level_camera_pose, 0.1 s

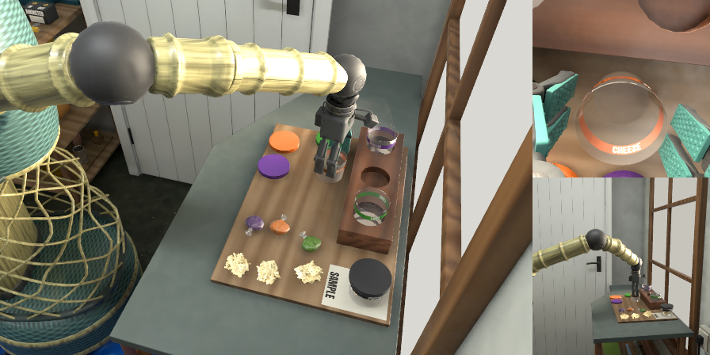R 163 766 815, 0 100 0, -44 0 -90, 86. Camera 1631, 0 71 70, 100 -1 0
R541691454500600500456500410086

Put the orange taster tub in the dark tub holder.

R541691454500600500456500410062
